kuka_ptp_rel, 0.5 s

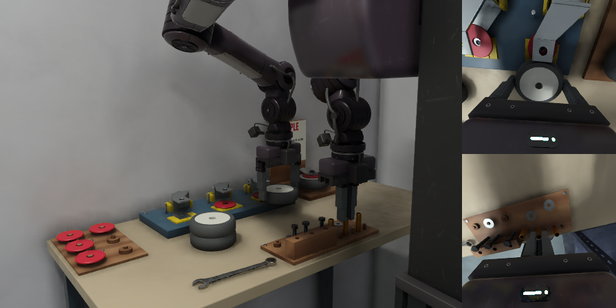R joints 78 18 -124 124 -63 -31 12, 220 -72 894, 0 0 -100, -1 -100 0, 10. L joints 77 -1 -110 70 -67 -6 -8, 444 -50 890, 0 0 -100, 17 -99 0, 96. Torso joints 861. Base. Camera -447 506 1202, 88 -42 -20, -44 -90 -3

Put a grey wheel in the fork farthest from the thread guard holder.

R: GRIP(0.0)
L: PTP_REL {A1 0.50, A2 -2.62, A3 -1.00, A4 -11.51, A5 0.77, A6 5.19, A7 -7.82}
L: GRIP(90.0)
